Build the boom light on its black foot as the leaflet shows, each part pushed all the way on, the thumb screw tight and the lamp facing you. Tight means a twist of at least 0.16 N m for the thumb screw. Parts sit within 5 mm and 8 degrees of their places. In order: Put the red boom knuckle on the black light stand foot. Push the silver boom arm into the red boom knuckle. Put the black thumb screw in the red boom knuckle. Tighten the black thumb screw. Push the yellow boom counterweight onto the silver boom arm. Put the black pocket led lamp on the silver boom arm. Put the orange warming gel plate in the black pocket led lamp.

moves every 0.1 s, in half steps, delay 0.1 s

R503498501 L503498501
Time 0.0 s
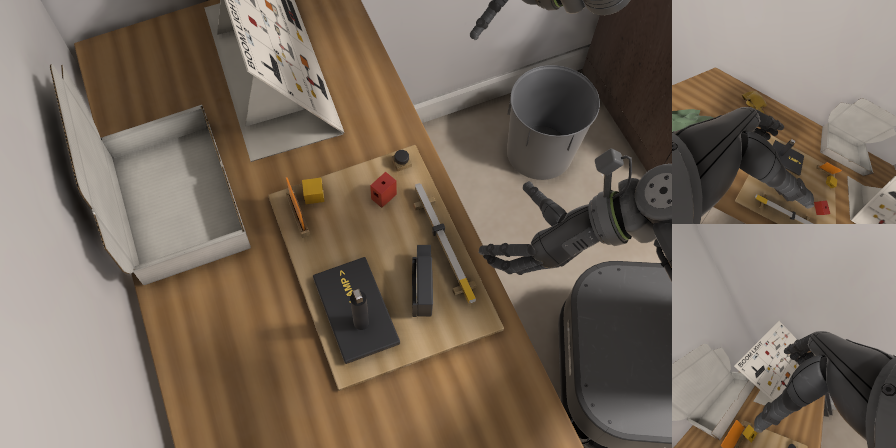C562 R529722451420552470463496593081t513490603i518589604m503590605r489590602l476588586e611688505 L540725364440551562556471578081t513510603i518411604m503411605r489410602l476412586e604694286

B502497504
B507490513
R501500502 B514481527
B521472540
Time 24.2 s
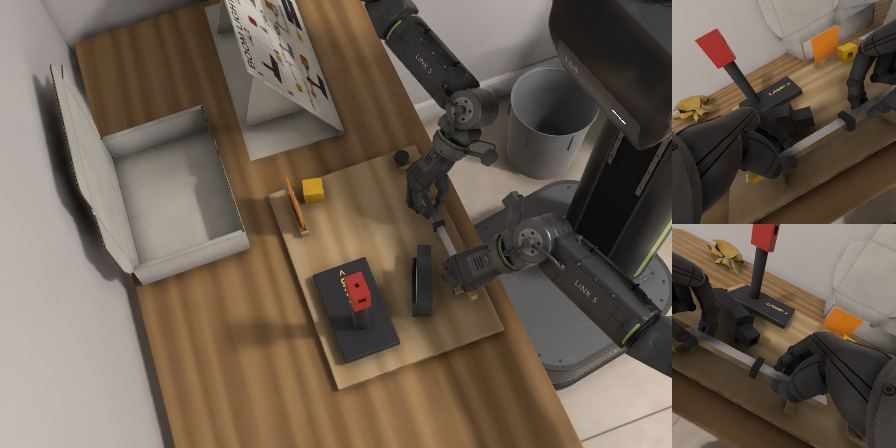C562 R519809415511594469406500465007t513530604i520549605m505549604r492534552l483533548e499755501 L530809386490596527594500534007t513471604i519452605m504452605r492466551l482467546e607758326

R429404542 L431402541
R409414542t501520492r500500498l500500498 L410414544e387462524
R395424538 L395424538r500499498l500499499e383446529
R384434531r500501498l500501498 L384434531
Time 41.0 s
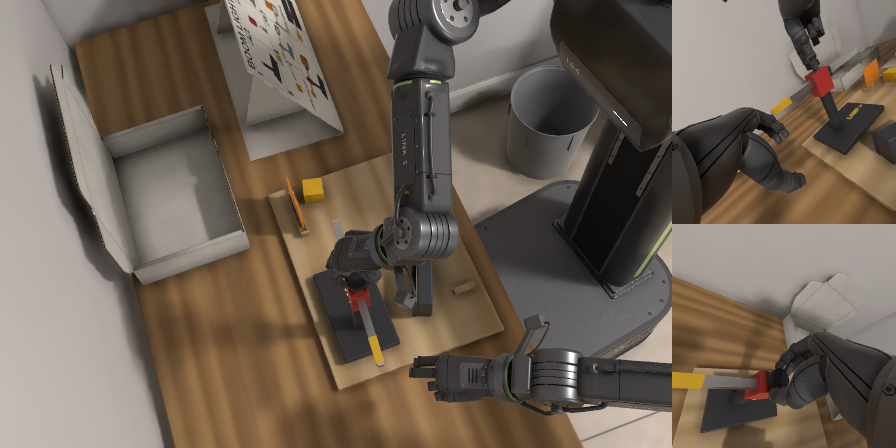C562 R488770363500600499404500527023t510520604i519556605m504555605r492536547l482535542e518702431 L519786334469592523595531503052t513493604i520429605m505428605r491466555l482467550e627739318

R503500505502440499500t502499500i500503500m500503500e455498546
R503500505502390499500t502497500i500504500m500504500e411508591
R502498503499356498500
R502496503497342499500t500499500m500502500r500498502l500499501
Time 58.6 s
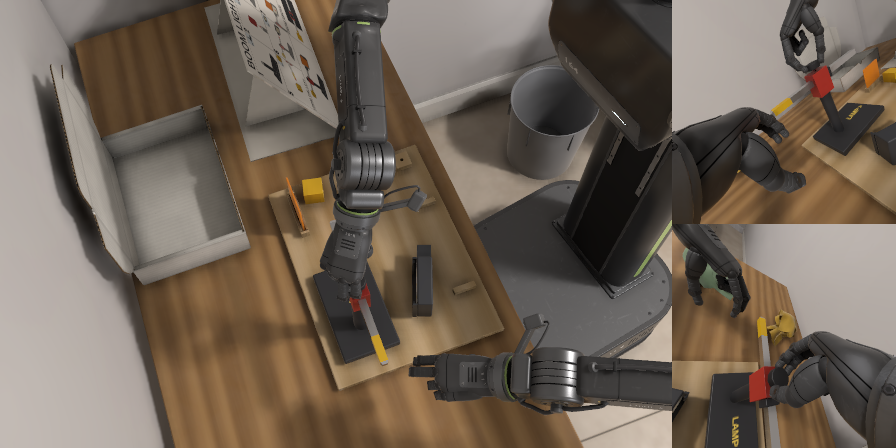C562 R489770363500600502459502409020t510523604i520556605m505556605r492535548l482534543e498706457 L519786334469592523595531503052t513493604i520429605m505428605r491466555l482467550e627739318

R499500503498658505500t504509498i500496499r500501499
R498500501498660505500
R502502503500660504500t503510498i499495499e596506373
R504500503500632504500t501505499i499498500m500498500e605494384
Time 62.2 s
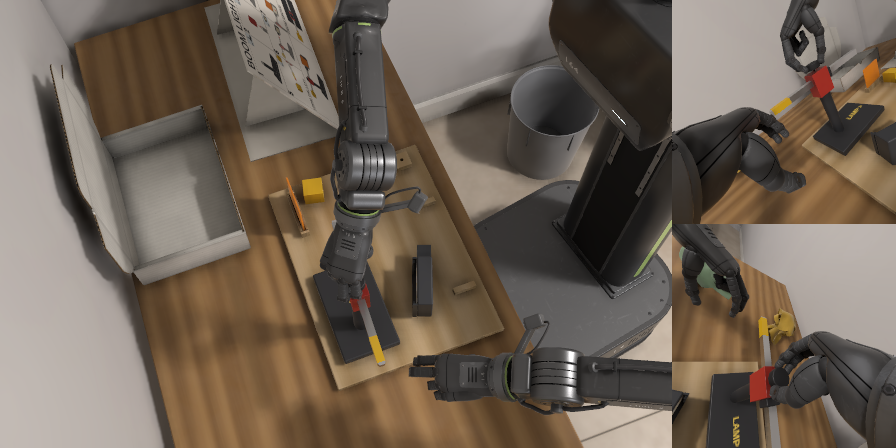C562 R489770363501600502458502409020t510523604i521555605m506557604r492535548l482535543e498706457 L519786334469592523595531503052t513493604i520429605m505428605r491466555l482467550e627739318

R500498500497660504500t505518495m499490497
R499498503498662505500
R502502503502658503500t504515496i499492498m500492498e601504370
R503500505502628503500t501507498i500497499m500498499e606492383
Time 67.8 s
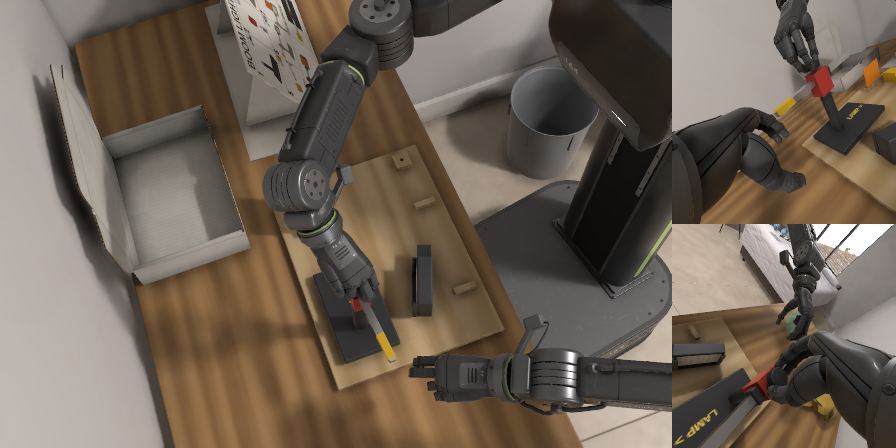C562 R488770363499600500568501427022t513522605i520556605m505557604r492534555l482533549e501727446 L519786334469592523595531503052t513493604i520429605m505428605r491466555l482467550e627739318

Ri498488496m499491497l501500498
Rr500500498l501501498
R502498503500510500500t502519494i499489497m500492498r500500498
R502500503501552502500t502518494i499490497m500493498r500500498l500500498e471484551
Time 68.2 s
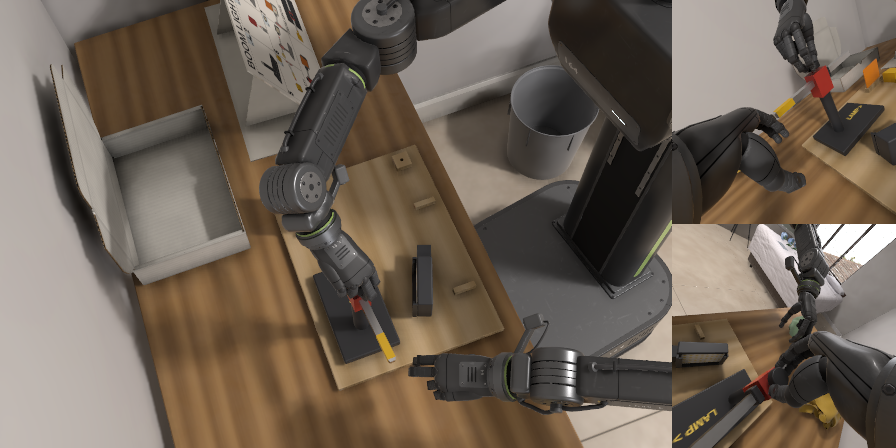C562 R489770363500600500570500429020t512523604i520555605m505556604r492534552l483533547e502727445 L518786334469592523595531503052t513493604i520429605m505428605r491466555l482467550e627739318

R502500503500598500500t501516495i499491498m500494498r500500498l500500498
R503500505500630500500t501510498i499495499m500497499r500500498
R503500505497642499500r500501498l500501498e478416567
R505500504495642498500
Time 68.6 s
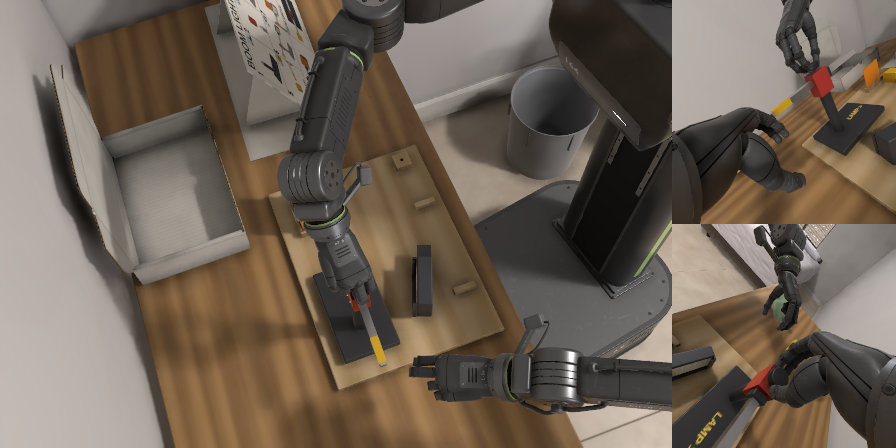C562 R488770363498600502537503407020t511523604i520556605m505556604r492534549l482533544e497723455 L519786334469592523595531503052t513493604i520429605m505428605r491466555l482467550e627739318

R505500502495640498500t502510497r500501499
R504500503495642498500t502509498r500501499l500501499e537406463
R502500503496648500500t503508498i499496499m500497499e542442440
R501500502497654504500t504509498i499495499m500496499r499501499l500501500
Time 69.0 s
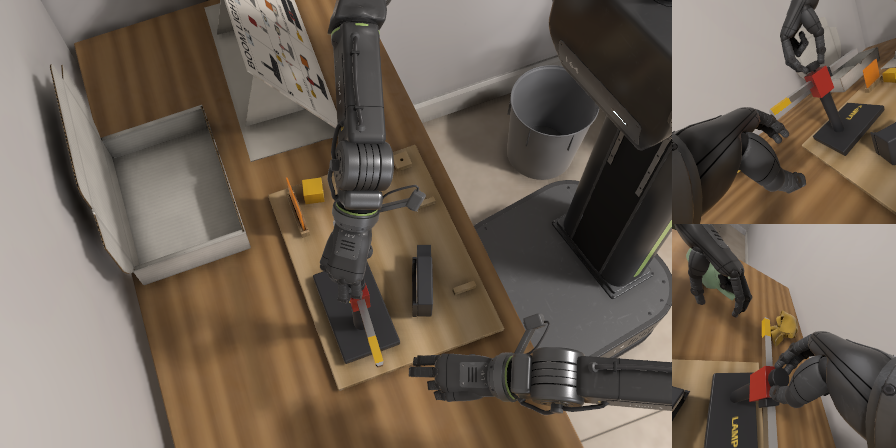C562 R489770363500600502461502408021t510523604i520555605m505557605r492535548l482534543e498707457 L519786334469592523595531503052t513493604i520429605m505428605r491466555l482467550e627739318

R499500503498658505500t504511497i499494498m500495498
R501498502498660505500t504513496i499492498m500494498
R502502503502660503500e593510372
R502500503502634503500t501507499i499497500m500498500e604496382
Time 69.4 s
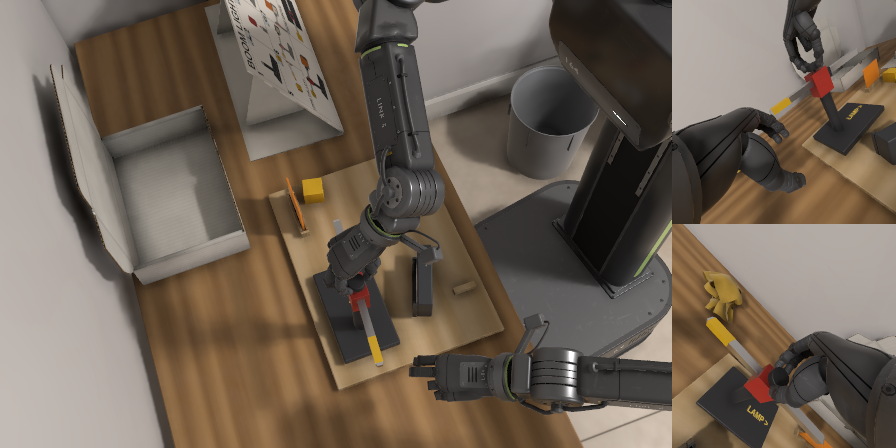C562 R488770363501600500405501468021t512523604i520555605m505556604r491536547l482535543e506704444 L519786334469592523595531503052t513493604i520429605m505428605r491466555l482467550e627739318

R504498503502594503500t499500500i500501500m500501500e595488408
R504498503501524502500t499499500i500502500m500502500e537488468
R502500503500448500500t500499500i500502500m500502500e462498539
R502498503500388500500t501498500i500502500m500502500e412510593
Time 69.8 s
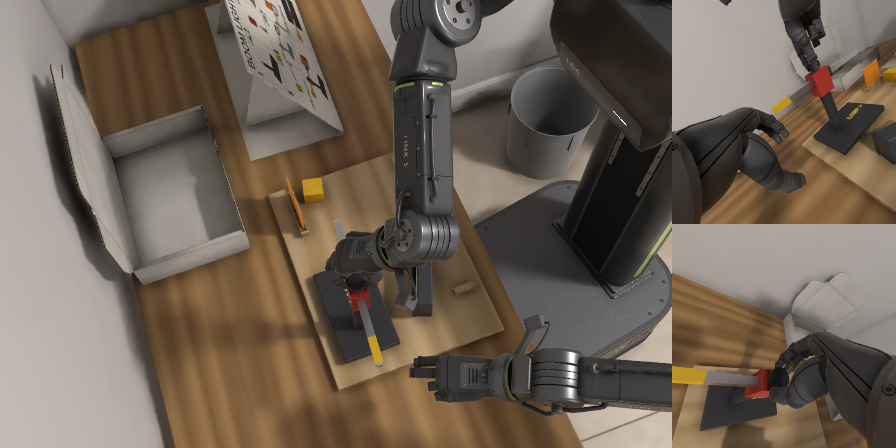C562 R489770363500600501403500524023t511521604i521557605m505558604r491536547l482535543e519702430 L519786333469592523595531503052t513493604i520429605m505428605r491466555l482467550e627739318

R503496505498354501500t501497500i500503500m500503500
R504494503497340499500t500497500
R506494503497336499500i500503500m500500501r500500501e426522613
R505496504497340499500t500499500m500500501r500500503l500498502
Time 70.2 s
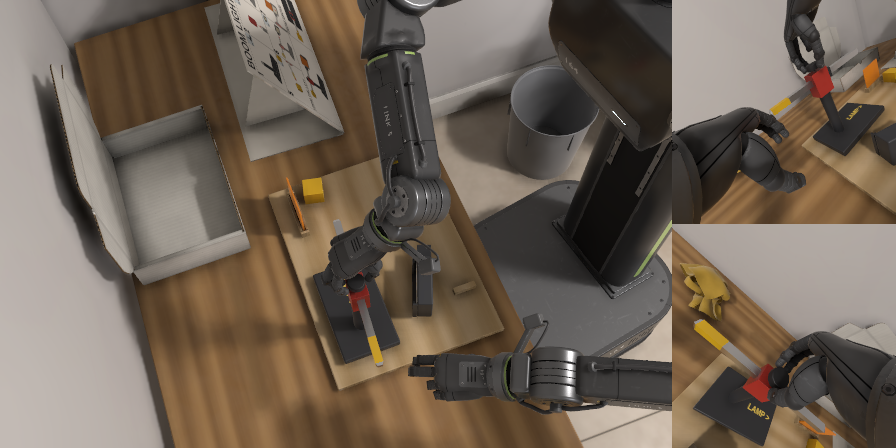C562 R488771363501600502409501459029t512518604i520560606m505561604r491536547l482535543e505703445 L518786334469592523595531503052t513493604i520429605m505428605r491466555l482467550e627739318

R502496503497346499500t501500500r500499503l501497503
R497496504496352500500r501497503l500498504
R495496503495356498500r500498503
R495496503495356498500t501503500i499496500r500500505l500500504
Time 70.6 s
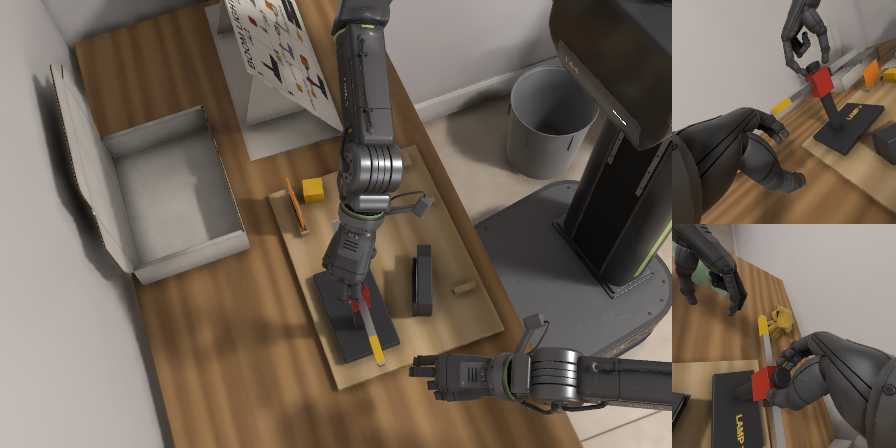C562 R489771364500600503471503404031t512518604i520562606m505561605r491534551l482533546e497710458 L519786334469592523595531503052t513493604i520429605m505428605r491466555l482467550e627739318

R497496502495350496500t500505500i499494500
R499498503495352496500i500494500
R505500502494388494500t500501500i500498500m500499500r500500501
R509500504495434496500t501509498i499495499m500495499r500500499l501500499
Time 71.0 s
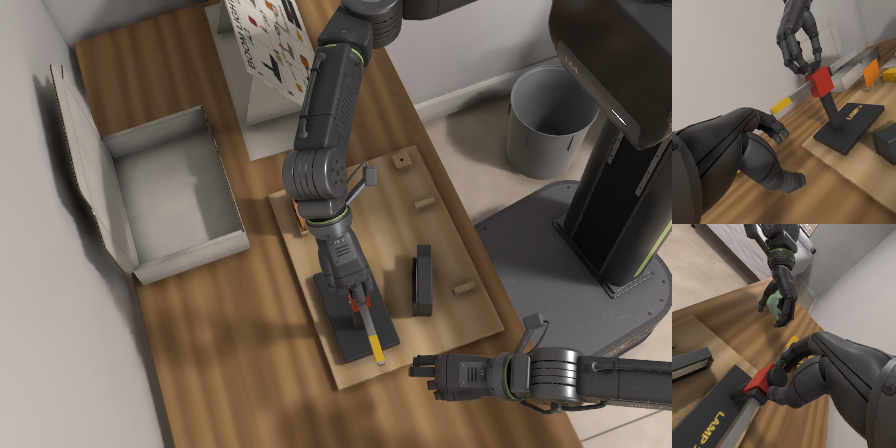C562 R488770363498600503547503412026t513521604i520558606m505561605r491534555l482533550e498725452 L518786334469592523595531503052t513493604i520429605m505428605r491466555l482467550e627739318

Rt502519494i499490497m500490497r500500497l501500498
Rt503525491i499488496m499488496
Ri499488495m499491496r500500498l501500498
R502498503t502524491i498486495m500489496r500500498l501500498
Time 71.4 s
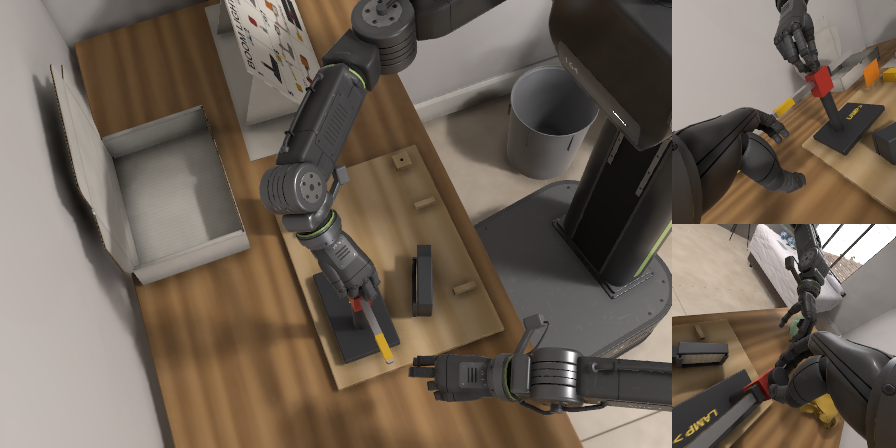C562 R489770363500600500570500429020t513523604i520556605m505556604r492534553l482533548e502727445 L518786334469592523595531503052t513493604i520429605m505428605r491466555l482467550e627739318

Rr500500498
Ri498487496r500500498l500500498
R502498503500508500500t502521493i498488497m500491497r500500498l500500498
R499498503500548500500t502520493i498489497m499492497r500500498e474490544
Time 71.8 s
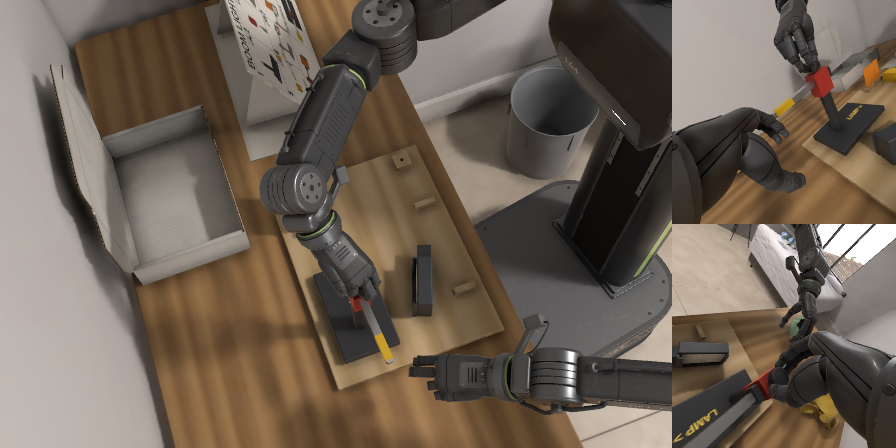C562 R489770363500600500570501429020t513524604i520556605m505556604r492534551l483533546e502727445 L519786334469592523595531503052t513493604i520429605m505428605r491466555l482467550e627739318

R499500503500594500500t502518494r500501498l500501498
R502500503497628499500t502516495i499491497m500493498r500501498e457446595
R503500505496640500500t502514496i499492498m500495498
R505500504495642498500r500501499l500501499
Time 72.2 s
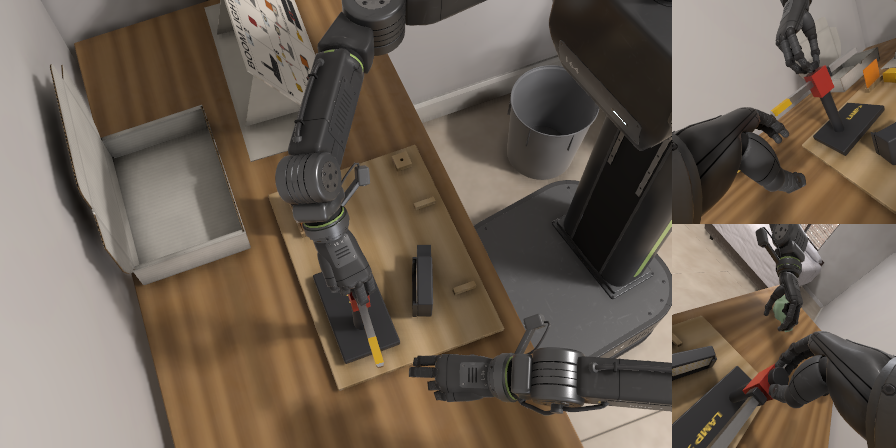C562 R488770363498600502538503408020t512523604i520556605m505556604r492534548l482534544e497723454 L519786334469592523595531503052t513493604i520429605m505428605r491466555l482467550e627739318

R505500504495638498500t501513496
R505500504495640498500e534404467
R502498503496648500500
R501498502497654502500t504516495i499491497m500493498r499501499l500501500e549464420
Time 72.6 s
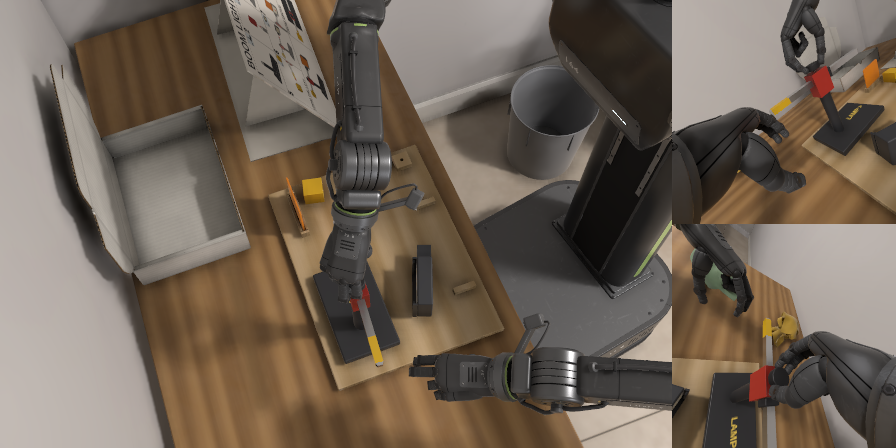C562 R489770363500600502464502407020t511523604i520556605m505557604r492535548l482534543e498708458 L519786334469592523595531503052t513493604i520429605m505428605r491466555l482467550e627739318

R498498501497660504500t505518494i498489497m500491497
R498498501497660504500t505520494e557528393
R500500504501660502500t504521493e586512376
R502500503501638502500t502511498i499495499m500496499e603496381
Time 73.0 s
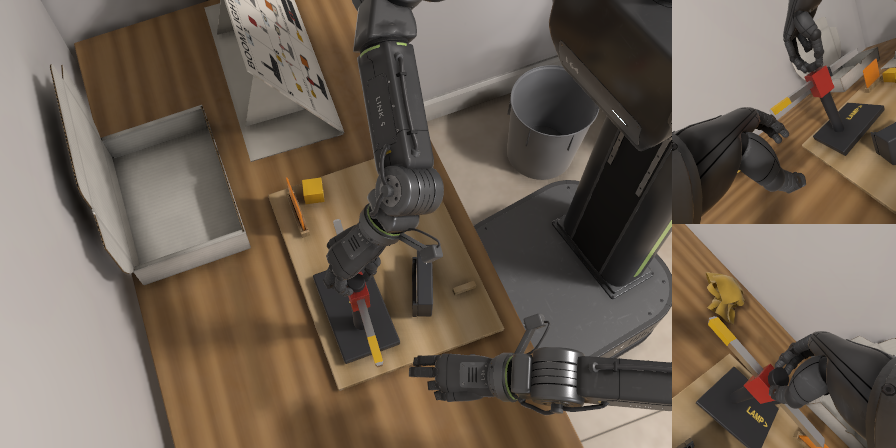C562 R488770363501600500406501465020t512523604i520555605m505556604r491536547l482535543e505704445 L519786334469592523595531503052t513493604i520429605m505428605r491466555l482467550e627739318

R504498503502600503500t500501500i501500500m500501500e598486404
R504498503501534502500t499500500i501501500m500502500e545488461
R502500503500456500500t500499500i500502500m500502500e470498533
R502498503500392500500t501498500i500502500m500502500e418508587
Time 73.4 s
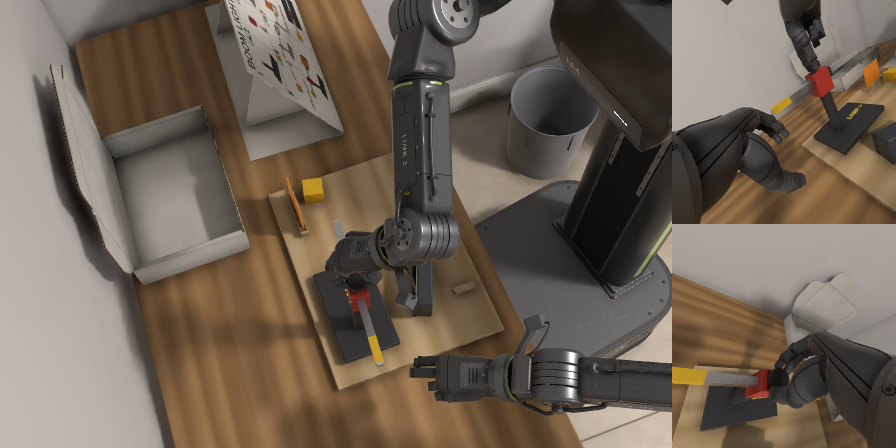C562 R488770363500600500403500525023t511521604i521556605m505558604r491536547l482535543e518702430 L519786333469592523595531503052t513493604i520429605m505428605r491466555l482467550e627739318

R502498503500356500500i500503500m500503500
R504494503498342501500t500498499m500502500
R506494503497338499500m500499500
R505494504497340499500m500499500
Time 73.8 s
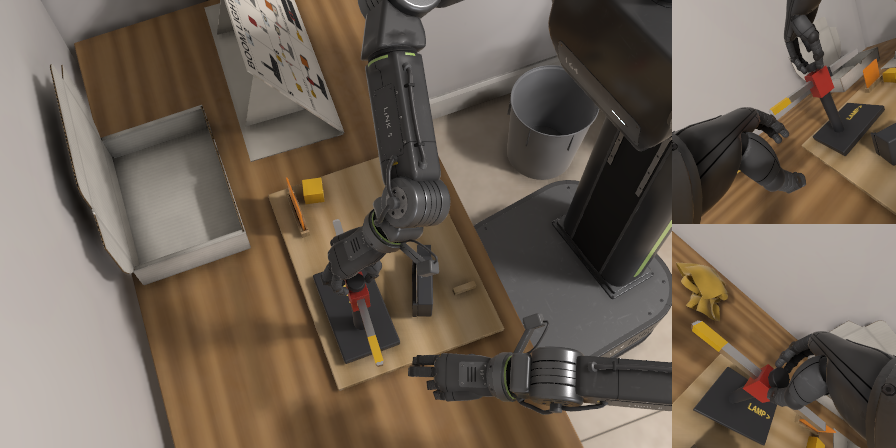C562 R488771363501600501408501461028t512519604i521559605m505560604r491536547l482535543e506703445 L518786334469592523595531503052t513493604i520429605m505428605r491466555l482467550e627739318

R502494503496344500500i500501500m500500501r500499504l500499501
R497494504494350501500t500500501r500499503l501497503
R495496503493356499500r500500503
R497496502495356498500t501501501i499497500m500498500r501499506l501499506
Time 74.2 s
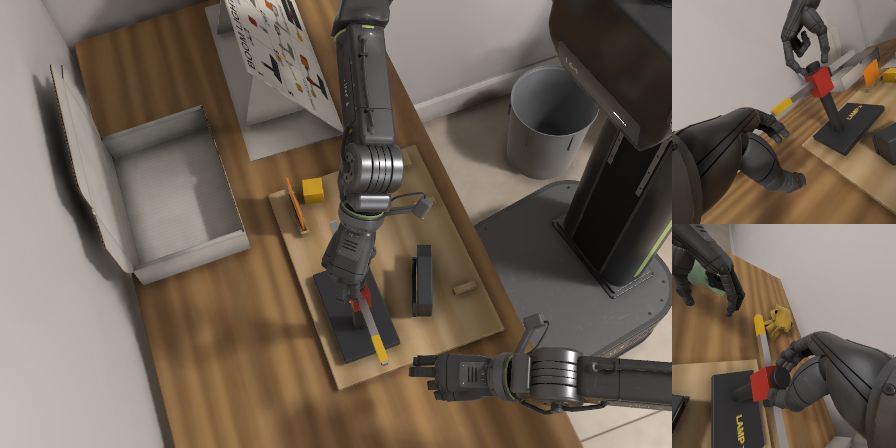C562 R489771364500600503469503405030t512518604i521560605m505560605r491535550l482534544e497710458 L519786334469592523595531503052t513493604i520429605m505428605r491466555l482467550e627739318

R497498502496352497500t501505500i499495500m500495500l500500505
R499498503495350496500t501502500i499499500m500499500r500499504
R504500503494384494500t501510498i499495499m500496499r499500500l500501500
R506500503495428496500t501518494i499491497m500493497r500500497l500500498
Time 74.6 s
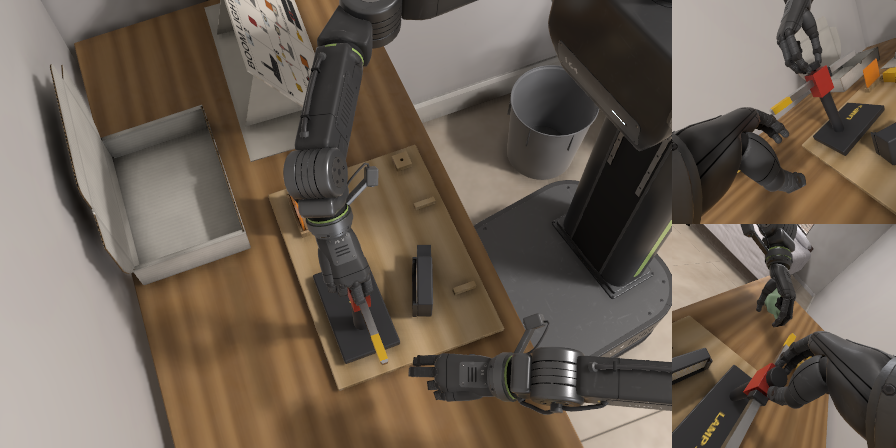C562 R488770363498600503545503411024t513521605i520558606m505557605r492534555l482533550e498725453 L519786334469592523595531503052t513493604i520429605m505428605r491466555l482467550e627739318

R507500505496468497500t502525491i499486496m499489496l501500498
R506498506l501500498
Rt503524491i499486496m499489496r500500498l501501498
Rm500490496r500500498
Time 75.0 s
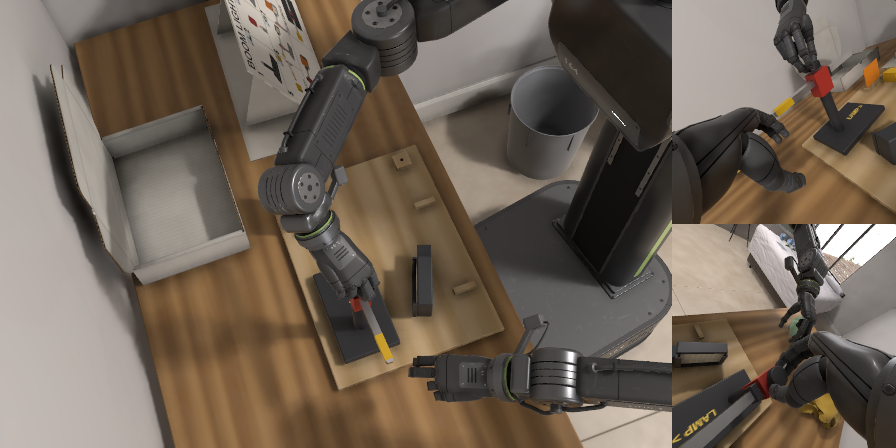C562 R488770363500600499571499429019t512524604i520557605m505555604r492534553l482533548e502728445 L518786334469592523595531503052t513493604i520429605m505428605r491466555l482467550e627739318

R504498503501504502500t503520493i498488497m500492497r500500498l500500498e501490502
R504500503501538502500t503518494i498490497m501493497r500500498l500500498
R505500504502578503500t503516495i498491497m500494498r500500498
R504500507501610502500t503514496m500495498r500500498l500500498
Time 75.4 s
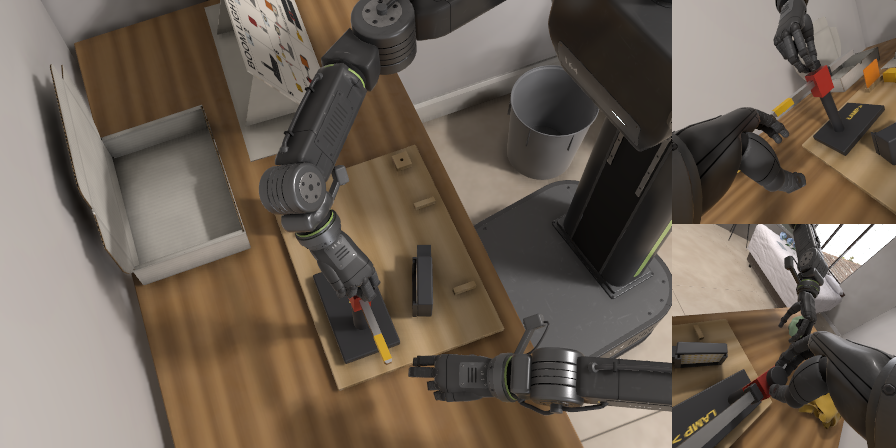C562 R488770363500600500568500427019t512524604i520557605m505555604r492534550l482534545e501726446 L519786334469592523595531503052t513493604i520429605m505428605r491466555l482467550e627739318

R506500506498626501500t503513496i499492498l500501499e469440575
R506500503495632498500r499501499l500501499e487414551
R506500503495634498500t504515496
R506500503495632498500
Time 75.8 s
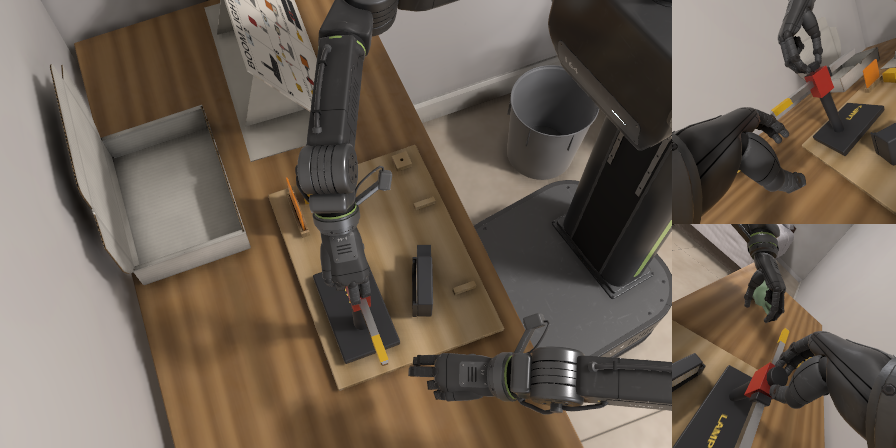C562 R488770363498600503511503401020t511523604i520557605m505555604r492534548l482534544e496718458 L518786334469592523595531503052t513493604i520429605m505428605r491466555l482467550e627739318

R505500504496632500500t505517495i498490497m500494498r500501499
R504500503497634502500e544438439
R501500502497632502500t504513496i499492498m500495498
R500498500497606504500t501505499i500497500m500498500
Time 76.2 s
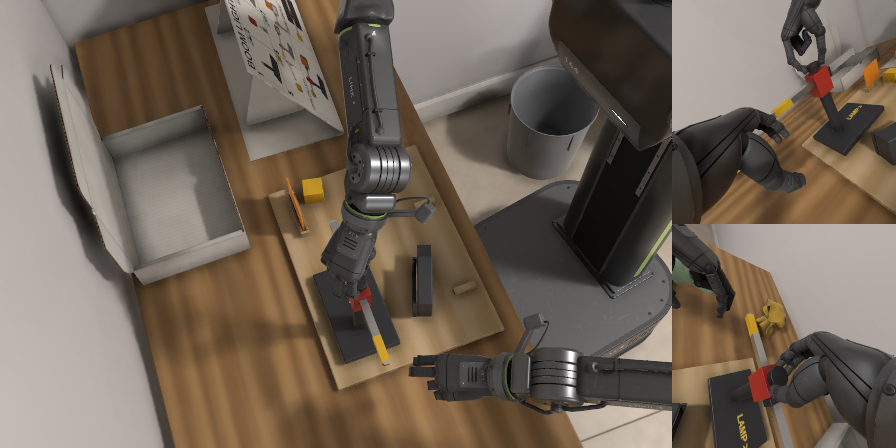C562 R489770364501600502443502418020t511524604i519557605m505555604r491535547l482535543e500705455 L519786334469592523595531503052t513493604i520429605m505428605r491466555l482467550e627739318

R501498502497570504500t500499500i501500500m500501500r500499501
R501500502499504503500t500499500i500501500m500501500e505498493
R502500503498444501500t501498500i500502500m500502500e481506531
R502500503500398500500t501498500i500503500m500502500
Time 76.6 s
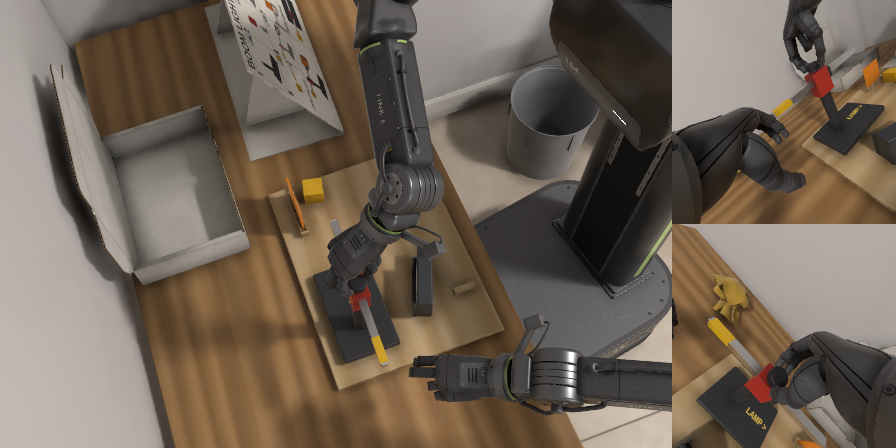C562 R489770363500600501413500450023t510522604i520558605m505557604r492535548l482535543e504702448 L519786334469592523595531503052t513493604i520429605m505428605r491466555l482467550e627739318

R502498503500378500500t501498500i500503500m500503500
R500496504498370501500t500498500i500501500
R499496503497368499500t501502501i500497500m501500501r500499507l500498507
R497496502496368500500t501504501i500495500m501501501
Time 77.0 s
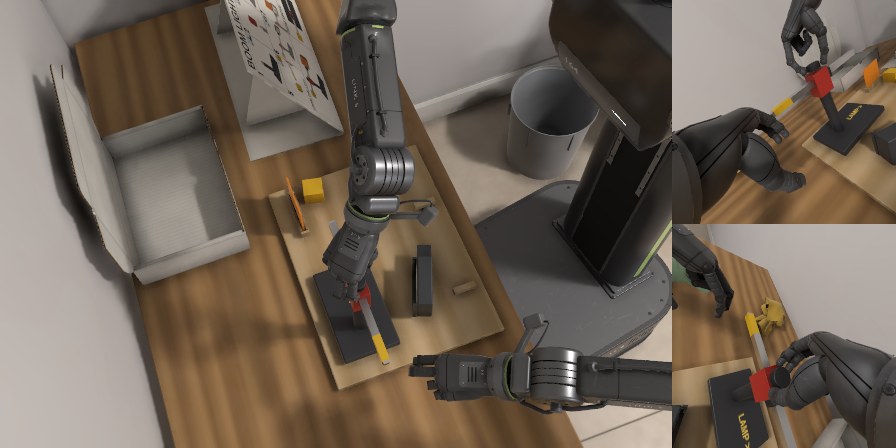C562 R489771364500600503456502410028t511520604i520561605m505560604r492534548l482535543e499706456 L518786334469592523595531503052t513493604i520429605m505428605r491466555l482467550e627739318

R497500502495372498500t501505500i500495500
R499500503495402498500t501506500i500494500m500501500
Rt500500499i500494500
R502500503496474497500t500510497i499495498m499494498l500500499
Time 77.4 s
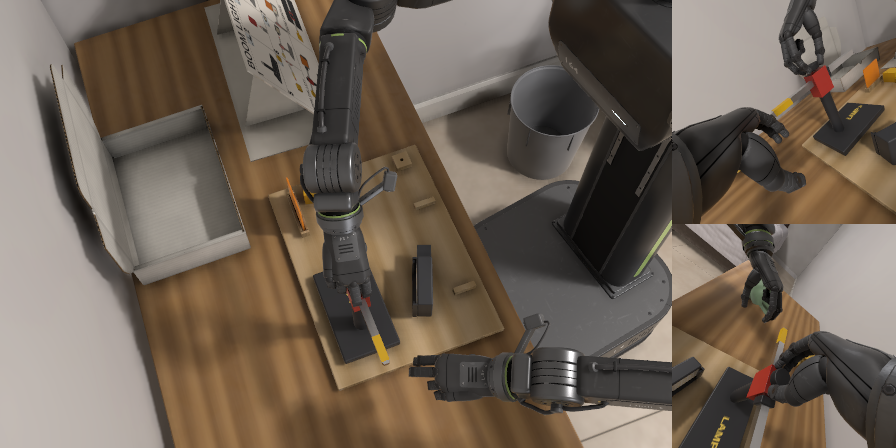C562 R489771363499600502522502402023t513523605i520556606m506561605r492533555l482533550e496720458 L519786334469592523595531503052t513493604i520429605m505428605r491466555l482467550e627739318

Rt501522492i498491496m499488496r500500498l501500498
Rt503532485i497487494m499485494
Rt502527489i498489496m500488496r500500497l501501498
Rt502528487i498487496m500486495l501500498
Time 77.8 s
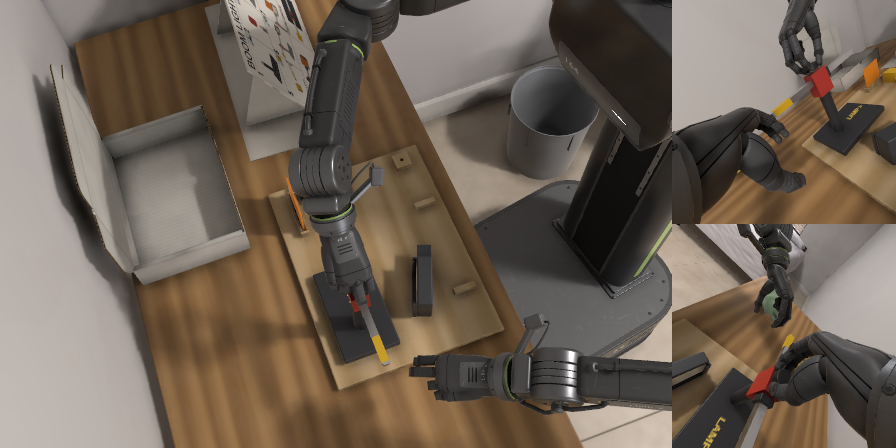C562 R489771364500600500533500406017t514526604i520553604m505558605r492533554l482533549e496723457 L519786334469592523595531503052t513493604i520429605m505428605r491466555l482467550e627739318

R501498502500504500500r500500498
R497498499500530500500i498487495r500500498l500500498e498476505
R492498498500564500500m500485494r500500498l500500498
R492498498500592500500
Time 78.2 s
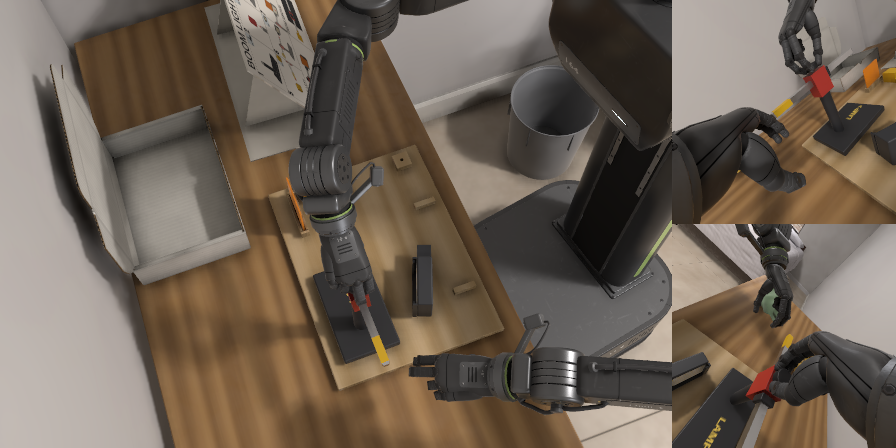C562 R489771364500600500529500404016t514527604i520553605m505559605r492533551l483533546e496722457 L519786334469592523595531503052t513493604i520429605m505428605r491466555l482467550e627739318

R493498499498606501500t501527487r500500498l500500498
R494500501498610501500e523410485
R495500503498610501500
R495500503498612501500e530452460
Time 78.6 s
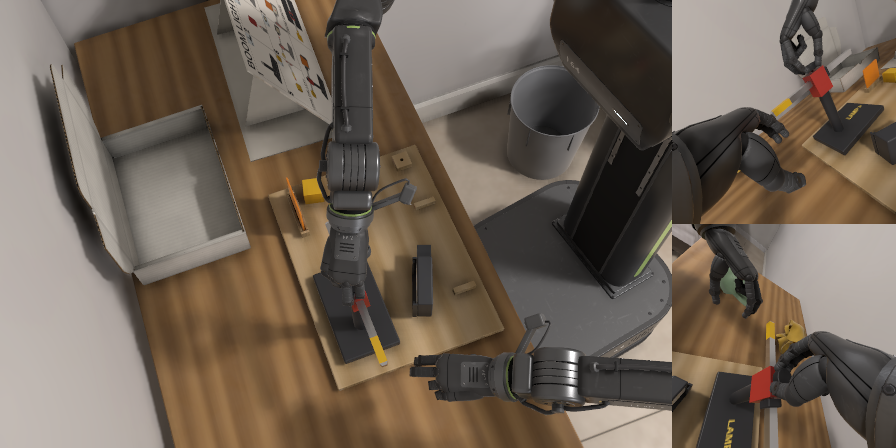C562 R489771363500600502478501402016t512527603i520552604m506559605r492533549l482533544e497710458 L519786334469592523595531503052t513493604i520429605m505428605r491466555l482467550e627739318

R493500504497612502500t506527488i498490496r500501499l500501499
R491498505497592504500
R491498505497566504500t511528488i499493498m498483493
R492498507499542503500t513528488i499494498m498482493r500501499l500501500
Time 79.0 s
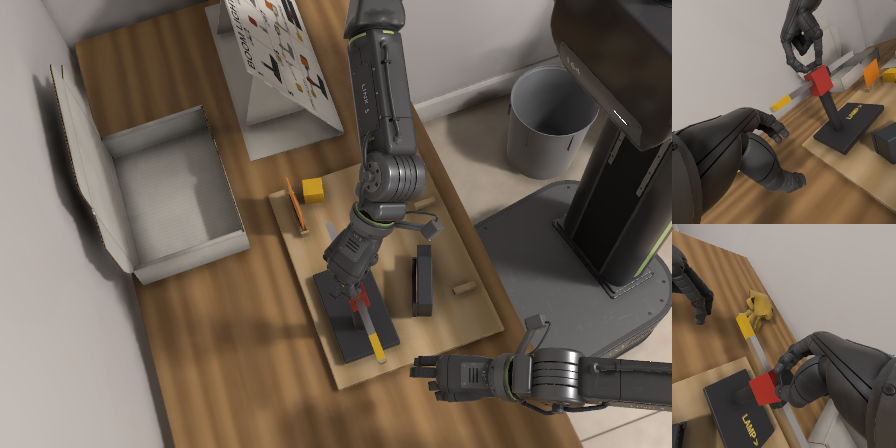C562 R489771362501600501429501430015t505527603i519548603m507560605r492534548l482534543e501704452 L519786334469592523595531503052t513493604i520429605m505428605r491466555l482467550e627739318

R492500507499526503500t515528487i499495498
R492500507500518500500
R492500507500516500500t516528487m497482492r499501500
R494500506500514500500
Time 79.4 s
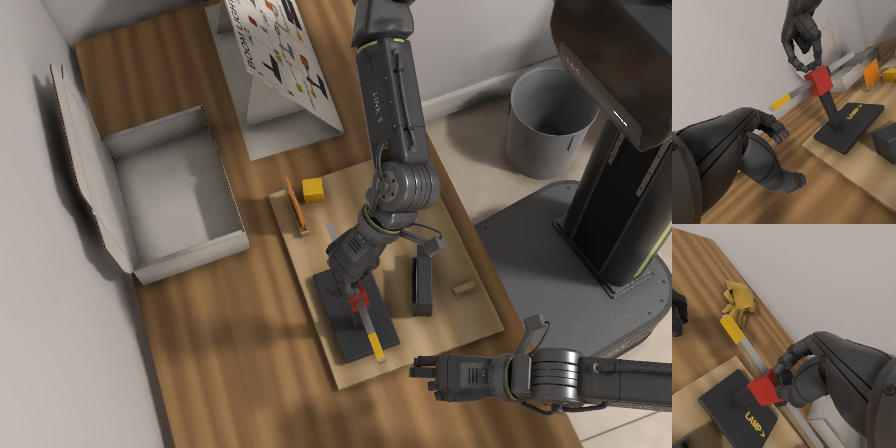C562 R489771362500600500417500444014t505527603i520548603m508560605r492535547l482535543e503703449 L519786334469592523595531503052t513493604i520429605m505428605r491466555l482467550e627739318

R495500507501512502500t516529487
R495500507501512502500
hold
R493498508500508500500t498520490i498492497m498484495r500501499
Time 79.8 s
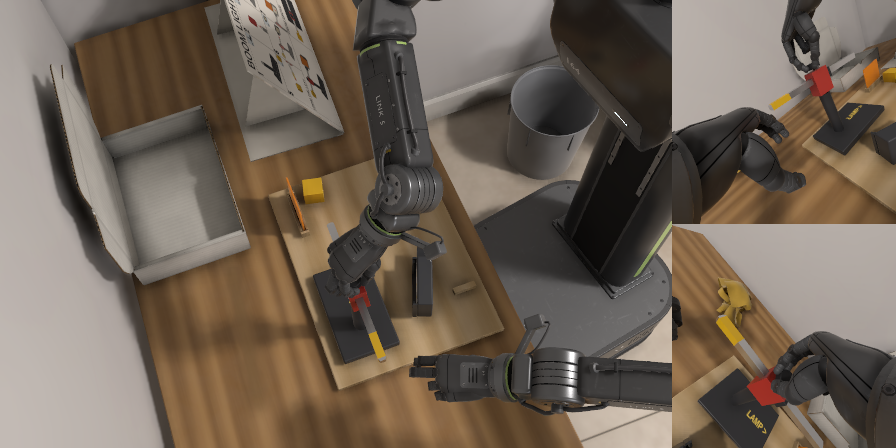C562 R489771362500600500414500448003t518536601i519546603m506558604r491535547l482535543e504703447 L519786333469592523595531503052t513493604i520429605m505428605r491466555l482467550e627739318

Rt497511494i498488496
Rt496503498i499492497m499493498r500500501l500500501
Rt494487504i501502500m500502500r501497503l500499503
Rt494474507i501510501m500508502r500498507l501498506
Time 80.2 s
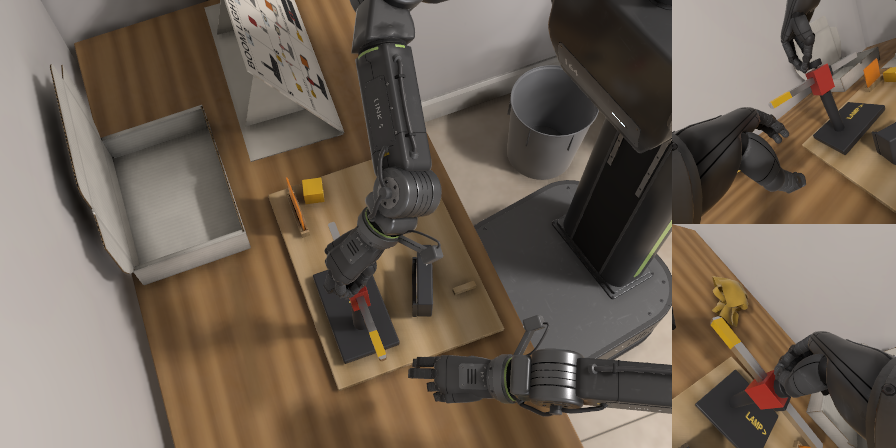C562 R488771362500600500413500451000t519545598i519550604m505552603r491536547l482535543e504703447 L518786333469592523595531503052t513493604i520429605m505428605r491466555l482467550e627739318

Rt493472507i501511501m500509502r500499504l500499503
Rt490469506m500507502r500500503
Rt488468504r500500502l500500501
Rt486467503m500501500l501499502
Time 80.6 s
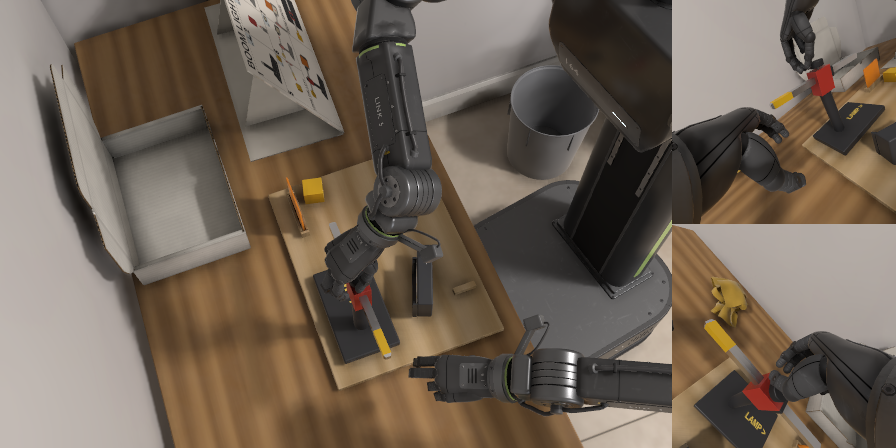C562 R488770362500600500413500451013t522535600i520560605m505561605r492534553l481533547e504703447 L519786333469592523595531503052t513493604i520429605m505428605r491466555l482467550e627739318

Rt485467502r500500502
Rt483468501
Rt482470500l500500501
Rt484485498
